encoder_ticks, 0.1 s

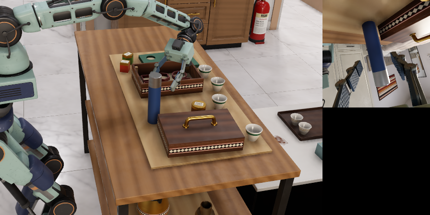R joints 1 77 6 40 -46 115 -39, 530 -160 140, -66 -61 -44, 68 -73 0, 72. Torso joints 350. Base. Camera -19 -1404 897, 34 77 -54, 93 -38 4
2062,2927,2120,2504,1526,3356,1608,72,350,0,0,2048

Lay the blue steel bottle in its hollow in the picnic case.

2068,2916,2121,2536,1529,3338,1622,72,350,0,0,2048
